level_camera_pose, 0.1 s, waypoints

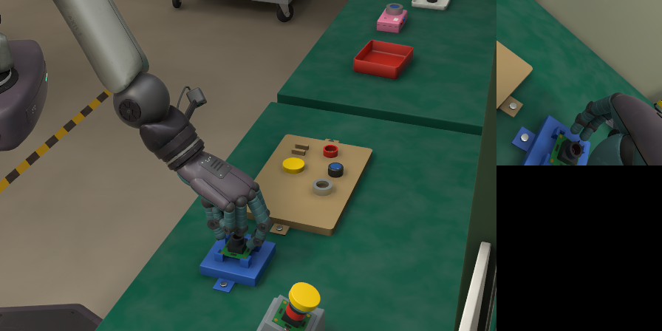R -36 725 946, 6 100 -6, 91 -8 -40, 36, tips 15 21 124, 24 72 125, 7 72 125, -10 40 65, -22 39 57. Camera 1577, -2 54 84, 100 3 0
R491681487506600494591492460036t500500500i500500500m500500500r500500500l500500500

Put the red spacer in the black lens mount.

R491680487507600494591491460038l500500503
